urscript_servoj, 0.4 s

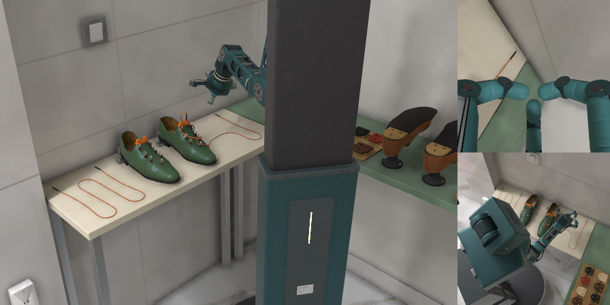R joints -16 9 94 12 -79 40, 570 126 170, 82 -4 -58, 48 -52 71, 13, tips 0 -15 136, 13 7 136, -12 7 137. Torso joints 829. Base. Camera -1230 387 934, 86 -14 -49, -17 -99 -1
servoj([-0.2871, 0.1501, 1.6368, 0.2024, -1.3787, 0.6951])
rq_move(233)
set_thumb([0.000, -0.015, 0.136])
set_index([0.013, 0.007, 0.136])
set_middle([-0.012, 0.007, 0.137])
set_torso([0.829])
set_base([0.000, 0.000, 0.0000])

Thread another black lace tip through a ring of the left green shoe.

servoj([-0.1378, 0.3938, 1.4266, 0.4911, -1.4647, 1.3256])
set_thumb([0.000, -0.015, 0.137])
set_index([0.014, 0.007, 0.137])
set_middle([-0.013, 0.007, 0.137])
